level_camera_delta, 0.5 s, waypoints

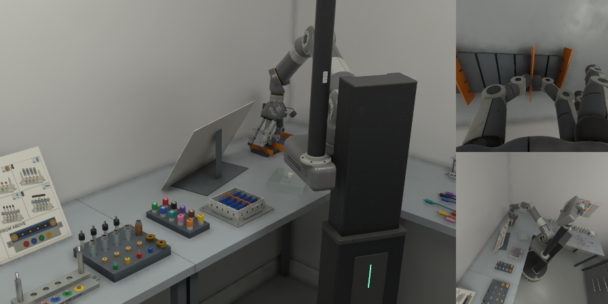R 195 936 2473, -8 99 -9, -67 -12 -73, 0, tips 0 -11 175, 30 108 170, 0 8 177, -30 106 171. Camera 976, 0 37 93, 100 -1 0

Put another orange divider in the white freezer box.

R502447481t500515493i500495503m500476487r500490505
